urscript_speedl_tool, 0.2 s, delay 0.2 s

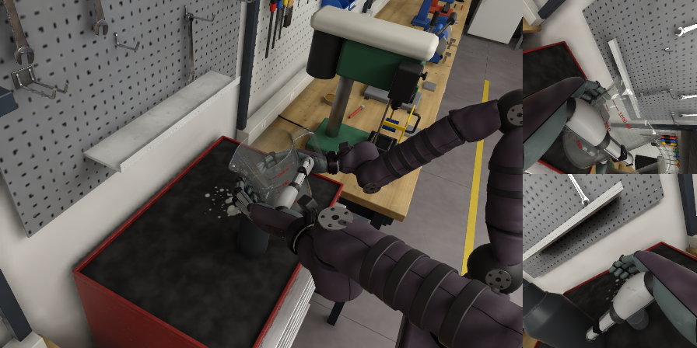R 120 687 788, -73 37 -58, -63 -4 77, 114, tips 15 -23 138, 21 107 141, 4 107 140, -13 108 136, -28 109 119. L 82 484 581, 7 -9 99, 88 -47 -10, 109, tips 15 22 138, 20 -103 140, 4 -102 140, -13 -102 136, -27 -101 121. Camera 826, 8 65 76, 99 -12 0

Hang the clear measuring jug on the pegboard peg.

speedl(in_tool([0.028, -0.020, 0.014, 0.20, -0.88, -0.12]), a=5) # right
rq_move(1) # right
set_thumb([0.000, 0.000, 0.000]) # right
set_index([0.000, 0.000, 0.000]) # right
set_middle([0.000, 0.000, 0.000]) # right
set_ring([0.000, 0.000, 0.000]) # right
set_little([0.000, 0.000, 0.000]) # right
speedl(in_tool([0.135, -0.096, 0.040, 0.59, 0.29, -0.02]), a=5) # left
rq_move(45) # left
set_thumb([0.000, 0.000, 0.000]) # left
set_index([0.000, 0.000, 0.000]) # left
set_middle([0.000, 0.000, 0.000]) # left
set_ring([0.000, 0.000, 0.000]) # left
set_little([0.000, 0.000, 0.000]) # left
